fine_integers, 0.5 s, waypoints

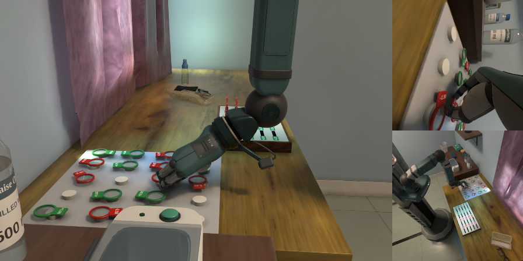R 501 329 20, 69 -9 -72, 16 99 3, 9, tips 15 29 125, 15 63 126, 6 43 75. Base. Camera 85 833 354, 54 -77 -33, -82 -58 0
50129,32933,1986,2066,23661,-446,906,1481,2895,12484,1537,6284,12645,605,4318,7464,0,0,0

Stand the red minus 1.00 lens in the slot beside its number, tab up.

50234,32548,4676,2389,23775,-414,0,1576,3476,12281,1633,5868,12450,613,4341,6921,-1,0,0
